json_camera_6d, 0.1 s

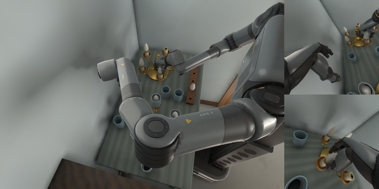R 120 -160 1071, 9 50 86, -62 -65 44, 34, tips 15 21 123, 26 72 125, 6 70 124, -14 43 57. L -114 -83 826, 9 51 86, 19 84 -51, 76, tips 16 0 124, 28 -93 125, 6 -93 125, -13 -40 67. Base. Camera 1018, -8 -51 -86
{"right": {"position": [0.120, -0.160, 1.071], "rotation": [-0.776, 0.577, -0.254, -0.625, -0.647, 0.438], "gripper": 0.034, "thumb": [0.015, 0.021, 0.123], "index": [0.026, 0.072, 0.125], "middle": [0.006, 0.070, 0.124], "ring": [-0.014, 0.043, 0.057]}, "left": {"position": [-0.114, -0.083, 0.826], "rotation": [0.977, -0.210, 0.024, 0.192, 0.836, -0.514], "gripper": 0.076, "thumb": [0.016, 0.000, 0.124], "index": [0.028, -0.093, 0.125], "middle": [0.006, -0.093, 0.125], "ring": [-0.013, -0.040, 0.067]}, "base": [0.000, 0.000, 0.000]}

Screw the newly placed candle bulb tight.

{"right": {"position": [0.122, -0.160, 1.071], "rotation": [-0.447, 0.794, -0.412, -0.890, -0.348, 0.295], "gripper": 0.043, "thumb": [0.016, 0.016, 0.123], "index": [0.027, 0.076, 0.125], "middle": [0.006, 0.077, 0.125], "ring": [-0.014, 0.042, 0.062]}, "left": {"position": [-0.113, -0.084, 0.826], "rotation": [0.978, -0.209, 0.024, 0.192, 0.836, -0.515], "gripper": 0.076, "thumb": [0.016, 0.000, 0.124], "index": [0.028, -0.092, 0.125], "middle": [0.006, -0.093, 0.125], "ring": [-0.013, -0.040, 0.066]}, "base": [0.000, 0.000, 0.000]}
